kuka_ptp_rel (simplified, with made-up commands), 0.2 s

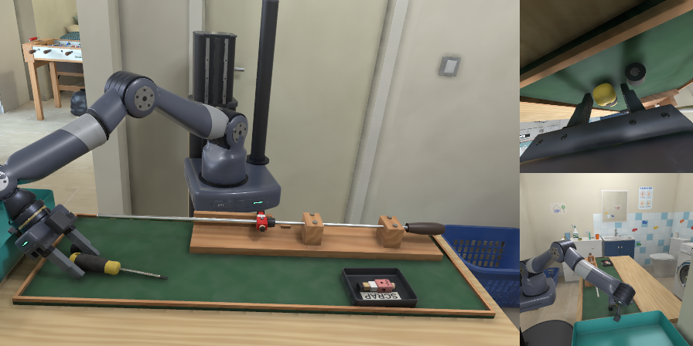R joints 55 70 38 37 99 54, 486 -385 804, 27 65 -70, -92 39 1, 54. Torso joints 387. Base. Camera 1200 -274 1332, -86 30 -42, 29 95 8

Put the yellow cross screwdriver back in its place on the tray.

PTP_REL {A1 0.08, A2 -0.24, A3 0.49, A4 0.18, A5 -0.41, A6 0.20}
GRIP(49.8)
